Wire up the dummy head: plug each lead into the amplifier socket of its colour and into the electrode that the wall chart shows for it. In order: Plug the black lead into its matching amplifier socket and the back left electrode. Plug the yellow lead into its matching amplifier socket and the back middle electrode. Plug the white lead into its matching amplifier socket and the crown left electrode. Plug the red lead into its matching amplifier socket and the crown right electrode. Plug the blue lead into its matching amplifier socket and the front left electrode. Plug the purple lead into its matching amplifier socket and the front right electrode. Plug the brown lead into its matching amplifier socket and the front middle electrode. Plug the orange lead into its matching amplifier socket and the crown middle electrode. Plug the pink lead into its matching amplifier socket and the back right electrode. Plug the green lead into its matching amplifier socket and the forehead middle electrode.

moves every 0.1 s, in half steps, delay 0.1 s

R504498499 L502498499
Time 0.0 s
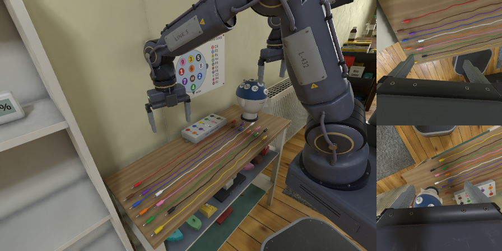C530 R586570452500600500409500459110e650488413 L480579386500600500591500541110e540491344

R502492499 L502492499
R502478499e500482500 L504478499e500482500
R504464499e500464500 L504462499e500464500
R504456499e500456500 L504454499e498456501
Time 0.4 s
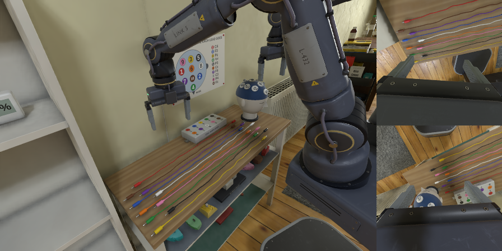C530 R586566452500600500409500459110e650486413 L480576386500600500591500541110e540489344

R502458499e498458501 L502458499e498458501
R502468499e496464501 L502468499e497464503
L502484499
R504498499 L504496499
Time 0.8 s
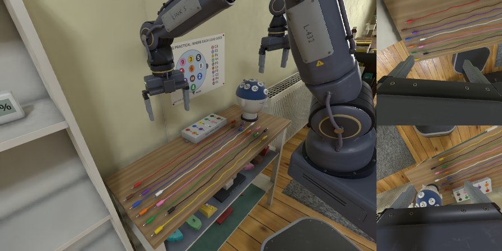C530 R586559452500600500409500459110e650477413 L480568386500600500591500541110e540480344

hold
hold
hold
B500500501
B503499510
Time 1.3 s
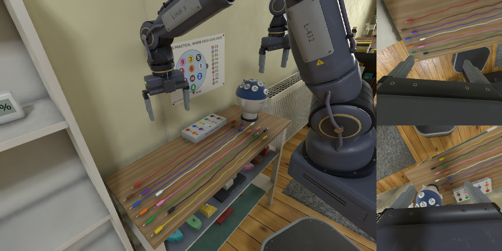C530 R586559452500600500409500459110e650477413 L480568386500600500591500541110e540480344

B509497525
B515496541
B519495554
B522494563
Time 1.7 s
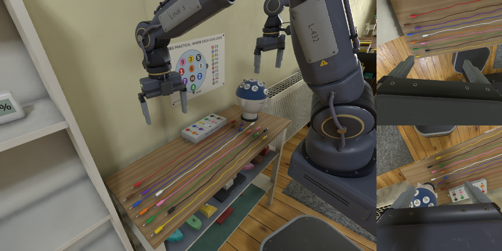C530 R579559452500600500412500453110e645477417 L478568379500600500588500547110e540480341

B523493563
B522494561
B517495550
B512497535
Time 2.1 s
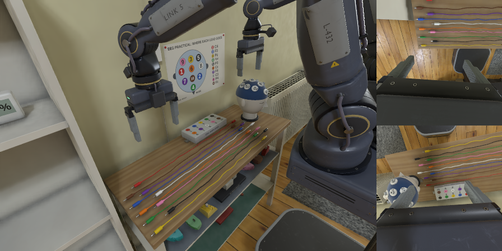C530 R559559450500600500422500437110e630477428 L474568359500600500578500563110e542480334

B506498519
hold
R504498500
hold
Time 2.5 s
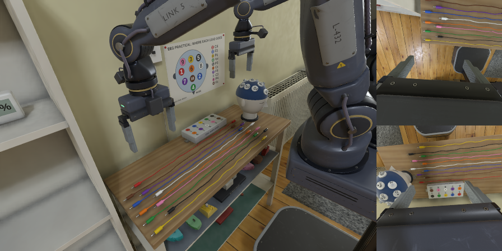C530 R552559448501600500427500432110e625477431 L473568351500600500573500568110e543480331

hold
hold
hold
hold
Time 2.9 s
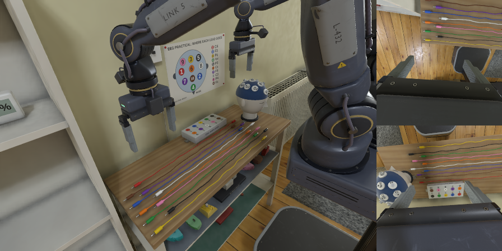C530 R552559448500600500427500432110e625477431 L473568352500600500573500568110e543480331

E488498
E463492
E429485
E397478
E377474
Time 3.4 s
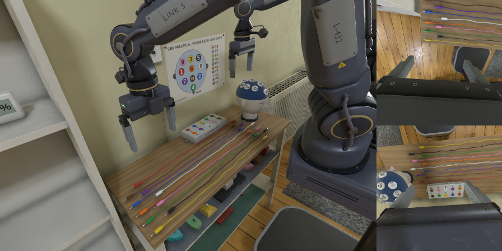C530 R552559448500600500427500432110e625477431 L473568352500600500573500568110e543480331

E374473
E388476
E417482
hold
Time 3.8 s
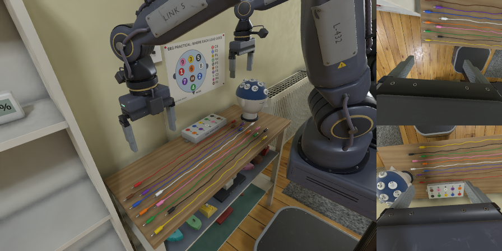C530 R552559448500600500427500432110e625477431 L473568352500600500573500568110e543480331

hold
hold
hold
hold
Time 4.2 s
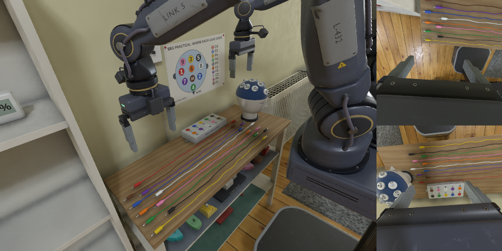C530 R552559448500600500427500432110e625477431 L473568352500600500573500568110e543480331

hold
hold
R511494502500496497460 L507494504497504500460
R523492504500490494460 L512490508494510500460
R534490506499482489460 L516488512489518501460
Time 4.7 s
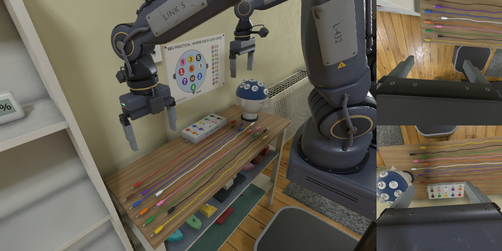C530 R553558448502600500428501430110e625477431 L474568352500600499575501566110e543480331

R544492507500476484500 L519492511483524501500
R546504508500472482460 L519506511483528501460
R543520508499468480460 L516520509482532500460
R536536507499468480460 L512534508480532501460
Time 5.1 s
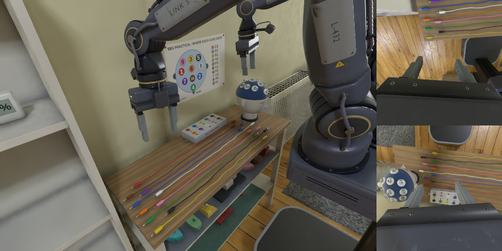C530 R562559450513599501443509418063e627476432 L477568355498599487586508551064e544479332

R529546507499468480462 L509542505480530501461
R524554505499468480500 L509546502480530501500
R523560504501470480500 L507550501480532501500
R522562506501470480500 L506552502480532501500
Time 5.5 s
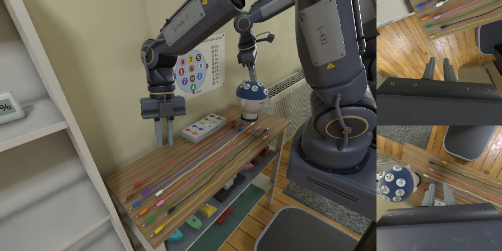C530 R568570451528596505467515407018e622479434 L478578356493596473595515527018e540480335

R520560504499468480500 L506552502480530501500
R522562506499468480500 L506552502480532501500
R520562507500468482500 L507550501480532501500
R519562506500468482500 L506550502480530501500
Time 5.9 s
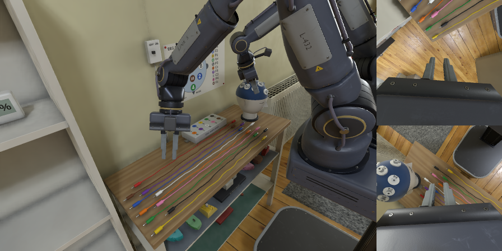C530 R571584452540591513493518402018e613484434 L479590356484591462599517501018e534484341

R520560504500470482500 L505550504480530501500
R520562507499468480500 L506552505480532501500
R520562507499468480500 L506552502480532501500
R520560507500470482500 L505550504480532501500
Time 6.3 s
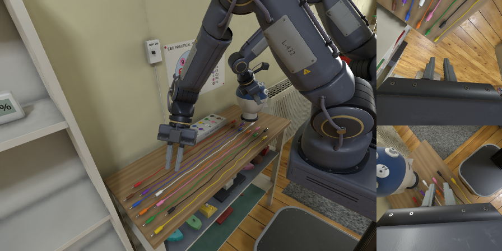C530 R575597454549584523519516403018e603491434 L480602357474584453596516475018e528489349

R523560507500468482500 L506550505480532501500
R523560507500468482500 L508550507480530501500
R522560508499468480500 L508550507480530501500
R522560508499468480500 L505550507482532500500e473546546
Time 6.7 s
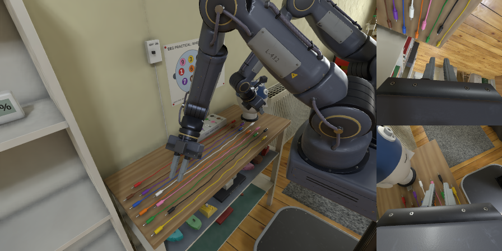C530 R580611455554576536544511411018e594500433 L480614358462577448587510451018e522496359

R522558508499470483500 L505548507482532500500e475550544
R519558509500472484500 L505550504483528501500
R521558510500474484500 L502550504485524502500
R518556510499482489500 L497550497489518501500
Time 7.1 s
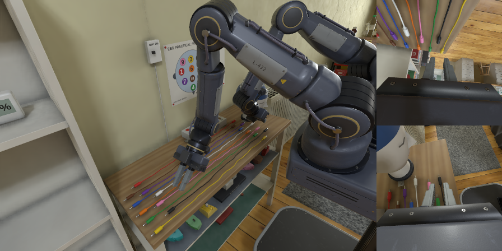C530 R584624457555569547563503423018e585511430 L481625359450570448573503432018e517507370

R516550509498490496500 L495544496494510500500
R513538506 L497534495
R509522505 L498520496
R505510504 L500508497
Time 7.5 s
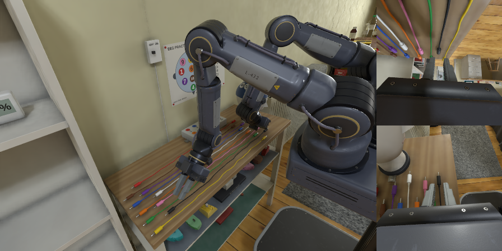C530 R587634459554567551569500427018e580520429 L480634358446567449569500428018e513517375

L501502498
hold
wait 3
R503498500 L504496498
R506498500 L506494500
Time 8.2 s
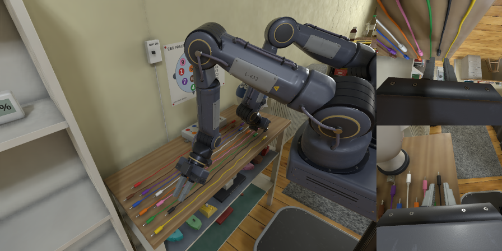C530 R587635460554567551568500427018e580521429 L479635358446567449569500428018e512518376

hold
hold
hold
R509514511501500498500 L488516489499502502500
R518530521501502498500 L476532482499504502500
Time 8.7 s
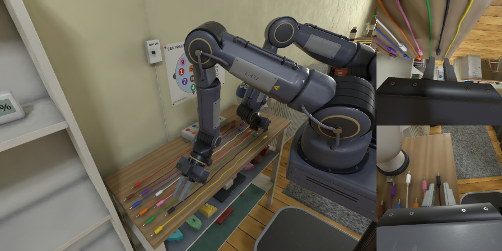C530 R587635460554567551568500427018e580521429 L480634358446567449569500428018e512517375

R524536524 L474534478
R524528521 L479526479
R519518514 L485516484
R511510509 L494510492
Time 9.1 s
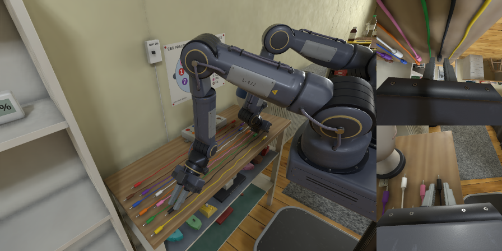C530 R591641464555567550568500426018e579526432 L474641354445567449568500427018e509524375

R509506505 L497504497
R507504504 L498502496
hold
R506504502500500500482 L498504496500500500482
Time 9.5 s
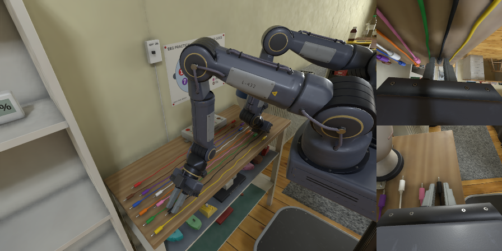C530 R593643465555567550568500427018e578527433 L473643353445567450568500426018e508526374

hold
hold
hold
hold
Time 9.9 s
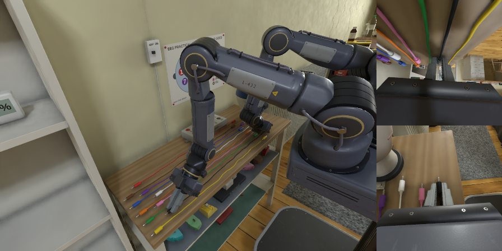C530 R593643465555567550568500426011e578527433 L473643353445567450568500426011e508526374

hold
hold
hold
hold
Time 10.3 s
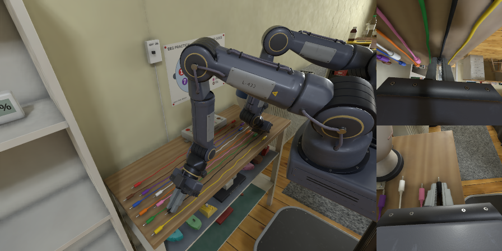C530 R593643465555567550568500427011e578527433 L473643353445567450568500426010e508526374

R500494500 L503494497
R497480497 L506482502
R491458495496502505500 L512462516504498498500
R484442494492506509500 L519448530508496497500
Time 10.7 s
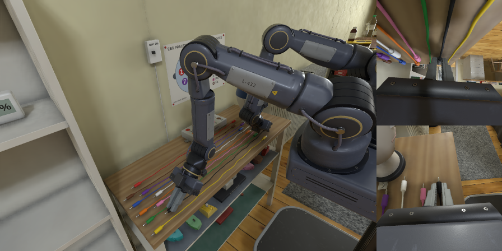C530 R592640465555567550568500426011e579526432 L473640353446567450568500426010e509524374

R477436496487510515500 L523444547514494493500
R470430501482514521500 L524444561519492490500
R468430504477516523500 L526448571522492487500e525442471
R464428505476516524500 L529448576523492488500e523448470
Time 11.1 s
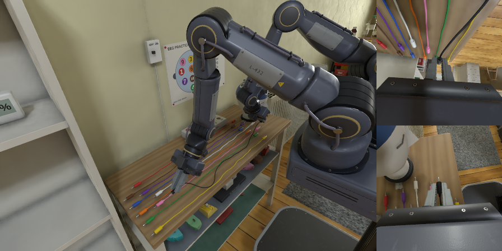C530 R586626465549579538562499421011e588510439 L478629364452576456571504430010e514511371

R461426506476516527500 L528448583525490487500e525454471
R459428507476516527500 L530448587525490487500e524462476
R462430510476516524500 L529450586525490487500
R463428512476516524500 L530450587525490487500
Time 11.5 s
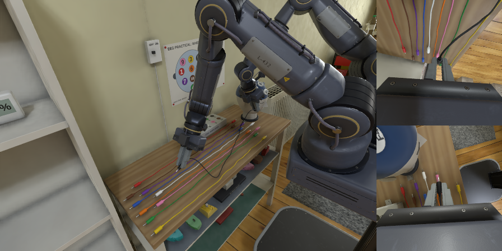C530 R577610466535592517552496415011e605497449 L484618383462587468577510437010e520500365

R464432517478516526500 L529452589525490487500
R469438523478516526500 L529456589523492488500
R474440533478516526500 L530462593525492487500
R480444541475516526500 L531466596526490488500
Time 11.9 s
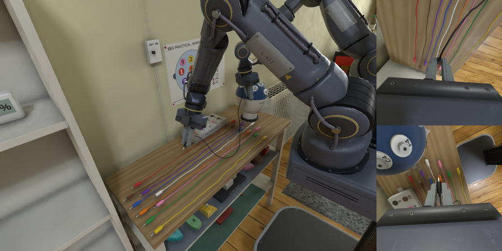C530 R569595471518598497543489410011e618491456 L490608403473595482582513444010e523495362

R486452549476516524500 L529474594526490488500
R490456560478516526500 L530482600525490487500
R494462564478516526500 L529488600525492487500
R498462570476516527500 L531492604526492488500
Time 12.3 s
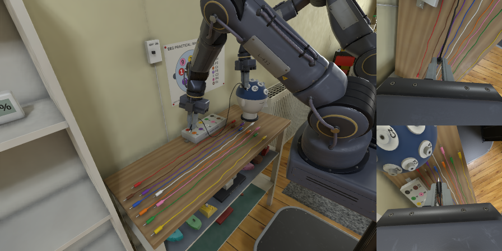C530 R566585482498598479535481408011e630492464 L496603424483599498587514453010e523496364

R499464571478514526500 L531496601526490488500
R499464574478516526500 L531498601525490487500e482534532
R501466572476516524500 L528498602525492487500
R503466572476516524500 L530498603526490488500
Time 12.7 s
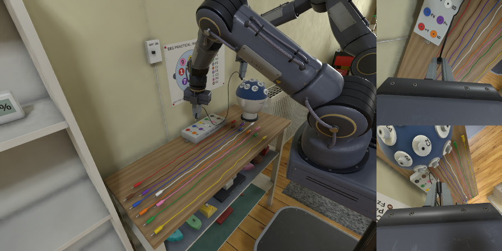C530 R565577498476590464528471409011e637497473 L503602447492598516592514462010e521502371

R505468571476516527500 L531498604526490488500
R509472566478516526500 L531498601525490487500
R516480561478516526500 L529502600525490487500
R522488554478514526500 L529504594526492488500
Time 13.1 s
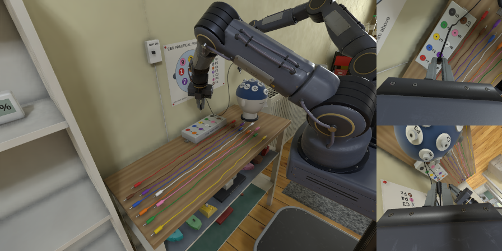C530 R567571514455576453524460412011e642507482 L509602470500594533595510472010e519509380

R534500546478516526500 L532512589526492488500
R542508540476516524500 L534522583526490488500
R549516532476516524500 L538532573526490488500
R550526525478514526500 L538544563526490488500
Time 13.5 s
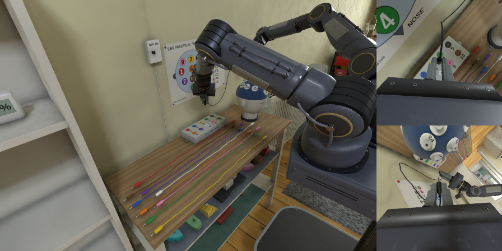C530 R574571525437557448523449417011e650517489 L516606489505586550598506480010e519519389

R552530519479514524500 L538554551523492488500
R548532512483512520500 L534558540519494490500
R535534499487510515500 L526558528514494493500
R522532490492506509500 L518554516510496498500
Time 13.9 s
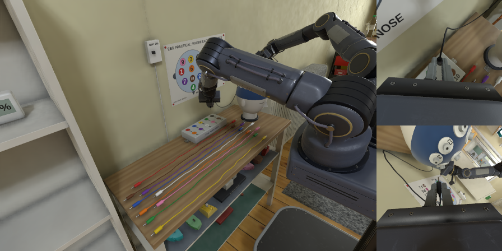C530 R585579529423537448524441423011e661527493 L524618501508577564599501486010e519530396

R508524485495502503500 L510538506
R500516484 L504526498
hold
R500500494
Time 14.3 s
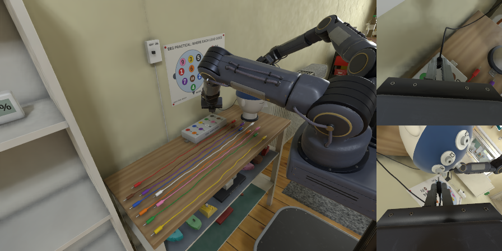C530 R587584527421533448524439425011e665530494 L526626503508575566599501487010e520536399

L500498497
hold
hold
hold
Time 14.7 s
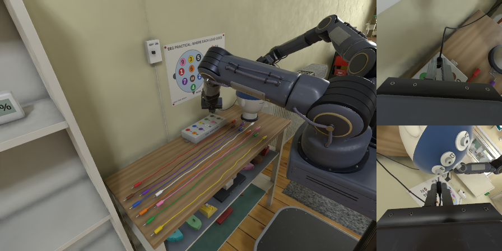C530 R587584527421533448524439425011e665529494 L526626503508575566599501487010e520537399

R498498496 L498498496
R498496496 L497498495
R498496496
hold
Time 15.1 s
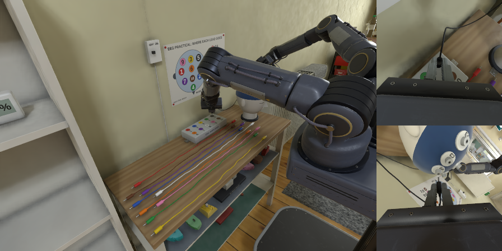C530 R586584526421533448524439425011e665529494 L525626502508575566599501487010e520537399

hold
R500500494502500501500 L500502500501500498500
R498504490 L500506500
R498508487 L500510500501500498500
R498510487502500501500 L501512498
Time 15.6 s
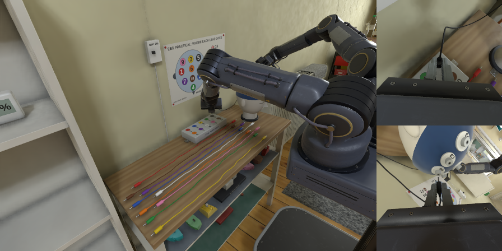C530 R586584526421533448525440424011e665529494 L525627503508575566599500487010e519538399

R498508487 L501512498
R498504490 L500508497
R497504492 L500506497
R498502493
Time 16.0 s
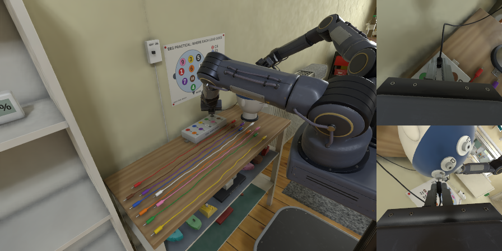C530 R586586524421533449525440424011e666529494 L525629503509574566599500487010e519540399

hold
hold
R498504490 L500506497
R498508487 L501512496
R496510486 L501516496
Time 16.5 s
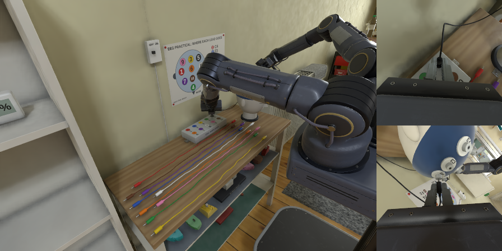C530 R586586524421533449525440424011e666529494 L525629503509574567599500487010e519541399

R498512485 L501516496
R496514483 L501520496
R495516482 L501522496
hold
